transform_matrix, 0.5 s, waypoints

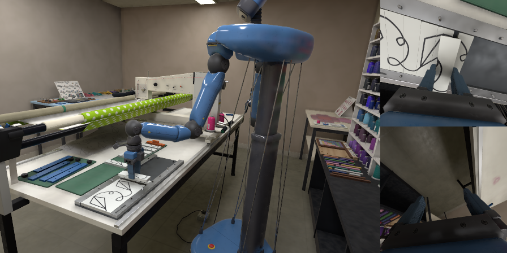R 335 -520 1063, 27 -32 -91, 96 20 21, 94. L 148 664 919, 0 0 -100, 50 -87 0, 38. Base. Camera -765 1141 1422, 72 -64 -25, -65 -75 5
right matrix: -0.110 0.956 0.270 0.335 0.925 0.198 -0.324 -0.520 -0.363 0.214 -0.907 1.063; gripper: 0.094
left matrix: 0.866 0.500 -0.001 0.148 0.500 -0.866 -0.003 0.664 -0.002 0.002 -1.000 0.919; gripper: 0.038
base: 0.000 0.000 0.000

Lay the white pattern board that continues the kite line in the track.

right matrix: -0.110 0.956 0.271 0.335 0.925 0.198 -0.325 -0.520 -0.364 0.215 -0.906 1.064
left matrix: 0.866 0.500 0.001 0.148 0.500 -0.866 -0.004 0.665 -0.001 0.004 -1.000 0.919; gripper: 0.030
base: 0.015 -0.063 -0.057
